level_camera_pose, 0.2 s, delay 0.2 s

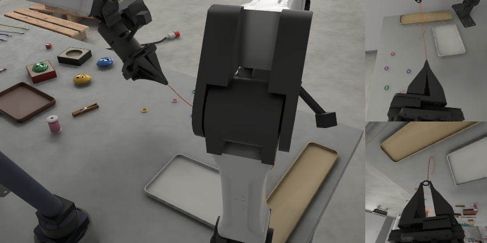R 154 441 556, -6 96 28, -78 13 -62, 17. L -63 428 707, 61 63 -49, -73 20 -65, 0. Camera 576, -3 61 79, 100 5 0
R539610389494596528422513438017 L484607427561563451427520435000

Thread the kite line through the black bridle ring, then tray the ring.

R547627380493599515422504438015 L500621423550571450424508436000
